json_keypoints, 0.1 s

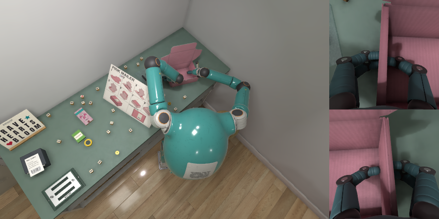R 623 -95 817, 61 13 -79, 25 -97 4, 16, tips 0 -16 128, 12 16 129, -12 17 129. L 558 118 815, 57 18 -80, 28 -96 -2, 4, tips 0 9 129, 12 -13 129, -12 -12 129. Base. Camera -311 359 2133, 40 -14 -91, -6 -99 12
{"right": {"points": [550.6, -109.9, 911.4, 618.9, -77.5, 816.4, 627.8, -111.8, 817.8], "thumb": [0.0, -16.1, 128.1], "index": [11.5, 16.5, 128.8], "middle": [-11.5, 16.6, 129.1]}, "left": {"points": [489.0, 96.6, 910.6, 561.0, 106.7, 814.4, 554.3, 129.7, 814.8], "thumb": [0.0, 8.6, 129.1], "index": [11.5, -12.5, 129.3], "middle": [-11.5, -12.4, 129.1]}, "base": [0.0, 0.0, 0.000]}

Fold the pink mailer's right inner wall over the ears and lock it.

{"right": {"points": [550.8, -109.7, 894.1, 621.3, -77.8, 800.9, 629.7, -110.5, 802.1], "thumb": [0.0, -15.7, 128.3], "index": [11.5, 15.0, 129.2], "middle": [-11.5, 15.6, 129.5]}, "left": {"points": [488.8, 96.6, 901.1, 562.1, 110.3, 806.5, 556.4, 129.5, 807.0], "thumb": [0.0, -7.2, 116.8], "index": [11.5, -1.1, 122.9], "middle": [-11.5, -1.4, 123.5]}, "base": [-0.1, 0.0, 0.000]}
